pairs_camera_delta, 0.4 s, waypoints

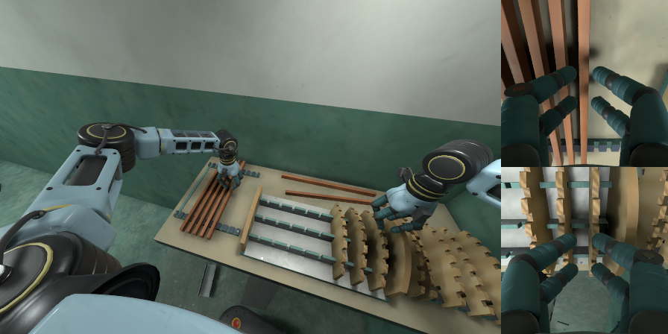R 371 148 454, 2 71 70, 96 19 -21, 14, tips 19 -15 131, 19 15 131, -19 15 131, -19 -15 131. L -84 72 725, 1 71 70, 96 20 -21, 15, tips 19 15 131, 19 -16 131, -19 -16 131, -19 16 131. Base. Camera 620, 0 -71 -70

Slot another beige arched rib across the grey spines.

R: position x=+105 y=+28 z=-2 rotation rx=-0.1 ry=-0.5 rz=+0.5 grip=-1 thumb thumb_x=+0 thumb_y=+0 thumb_z=+0 index index_x=+0 index_y=+0 index_z=+0 middle middle_x=+0 middle_y=+0 middle_z=+0 ring ring_x=+0 ring_y=+0 ring_z=+0 | L: position x=+0 y=+0 z=+0 grip=-1 index index_x=+0 index_y=+0 index_z=+0 middle middle_x=+0 middle_y=+0 middle_z=+0 ring ring_x=+0 ring_y=+0 ring_z=+0 | base forward=+0 left=+0 turn_left=+0.0
